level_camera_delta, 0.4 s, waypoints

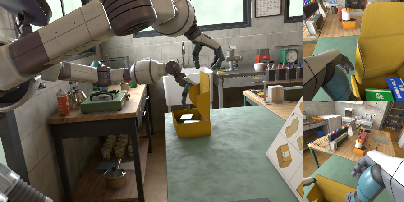R 233 139 1214, -6 91 42, 100 4 6, 50, tips 21 23 153, 30 93 155, 6 93 154. L 197 376 1404, -13 85 -51, -99 -16 -2, 90, tips 21 -3 154, 30 -113 155, 5 -113 155. Base. Camera 1280, -2 23 97, 100 9 0

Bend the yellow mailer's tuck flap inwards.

R505540515500502500485t500508500i500491500m500491500 L501500500500500500501t500500500i500500500m500500500 B500500500
